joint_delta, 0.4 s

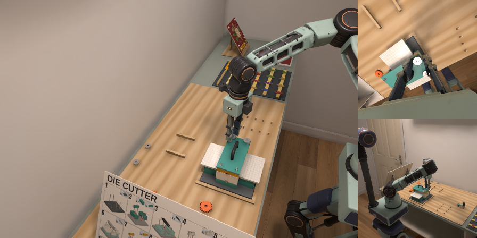R joints 60 59 84 111 -63 74 -117, 477 -27 970, 0 1 -100, -30 -95 -1, 34. Torso joints 376. Base. Camera 338 681 1657, 35 -67 -65, -90 -43 -4

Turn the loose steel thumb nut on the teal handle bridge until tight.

R499500500500500500492466 B500500500
